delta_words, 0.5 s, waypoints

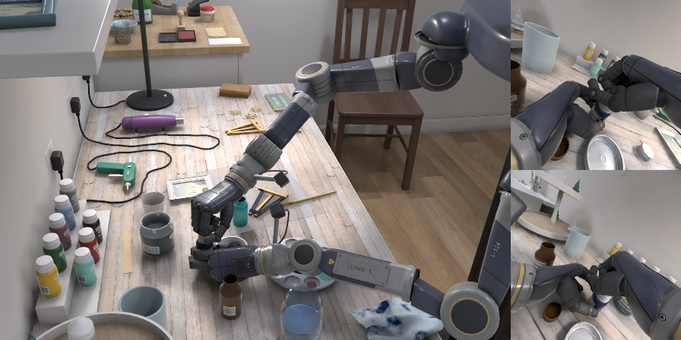R -89 694 824, -21 88 -43, -73 -43 -53, 0, tips 35 65 102, 21 42 64, 5 41 64, -10 38 59, -22 37 54. L -96 731 846, -57 41 71, 80 9 59, 29, tips 13 -25 124, 24 -68 125, 7 -69 125, -9 -40 59, -21 -40 54. Camera 768, 1 53 85, 100 -2 0

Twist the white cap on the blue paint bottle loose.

R left 2 down 11 tipaway 0t499500501i500500501m500500500r500500499l500500500 L left 1 down 3 near 1 tipaway 2 tipright 3 close 13t504492498i499505499m499504499r499499496l500498497
